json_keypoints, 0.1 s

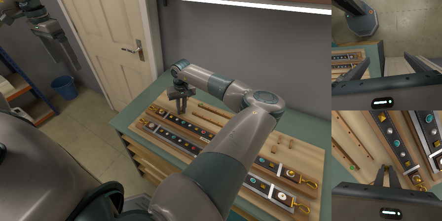R 618 -22 25, 0 0 -100, -69 72 0, 16. L 402 398 333, 0 0 -100, 0 100 0, 128. Base. Camera 118 -285 666, 54 39 -74, 51 -86 -8
{"right": {"points": [618.9, -22.4, 144.6, 630.8, -35.2, 24.6, 606.0, -9.3, 24.7]}, "left": {"points": [401.9, 398.6, 453.4, 401.6, 472.1, 333.2, 401.4, 324.1, 333.7]}, "base": [0.0, 0.0, 0.000]}

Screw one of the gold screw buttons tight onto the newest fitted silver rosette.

{"right": {"points": [618.6, -21.9, 166.9, 625.2, -29.0, 46.9, 610.7, -14.9, 46.9]}, "left": {"points": [401.8, 398.6, 453.5, 401.6, 472.1, 333.2, 401.3, 324.1, 333.8]}, "base": [0.0, -0.1, 0.000]}
